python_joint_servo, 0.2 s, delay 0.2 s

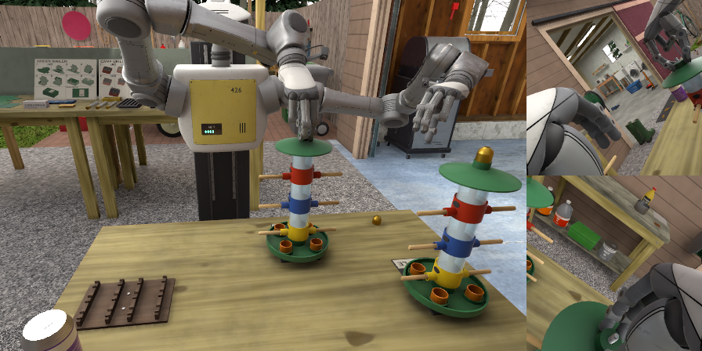R joints 122 29 -83 112 82 -86 114, 534 143 314, 3 2 -100, 100 -7 3, 17, tips 16 33 134, 27 66 136, 7 67 135, -11 47 60. L joints 14 78 22 107 122 -69 -29, 551 434 309, 29 -40 -87, -52 70 -49, 64, tips 12 -11 134, 25 -91 136, 7 -91 135, -11 -44 72. Torso joints 573. Base. Camera 1180 -81 513, -89 19 -41, 20 98 1
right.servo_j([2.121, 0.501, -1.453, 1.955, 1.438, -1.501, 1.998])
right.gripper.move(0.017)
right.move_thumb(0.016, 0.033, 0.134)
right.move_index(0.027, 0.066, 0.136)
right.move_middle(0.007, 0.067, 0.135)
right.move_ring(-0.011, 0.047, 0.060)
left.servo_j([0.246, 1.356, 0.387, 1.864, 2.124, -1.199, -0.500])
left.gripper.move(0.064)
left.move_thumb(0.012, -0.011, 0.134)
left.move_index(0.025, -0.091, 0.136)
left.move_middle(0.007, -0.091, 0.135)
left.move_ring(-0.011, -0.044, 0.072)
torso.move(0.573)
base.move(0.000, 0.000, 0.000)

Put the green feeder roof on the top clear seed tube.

right.servo_j([2.120, 0.500, -1.454, 1.955, 1.439, -1.501, 1.998])
right.gripper.move(0.021)
right.move_thumb(0.015, 0.031, 0.134)
right.move_index(0.027, 0.069, 0.136)
right.move_middle(0.007, 0.069, 0.135)
right.move_ring(-0.011, 0.046, 0.060)
left.servo_j([0.032, 1.381, 0.409, 2.028, 1.990, -1.103, -0.399])
left.gripper.move(0.046)
left.move_thumb(0.013, -0.019, 0.134)
left.move_index(0.025, -0.084, 0.136)
left.move_middle(0.007, -0.084, 0.135)
left.move_ring(-0.011, -0.044, 0.071)
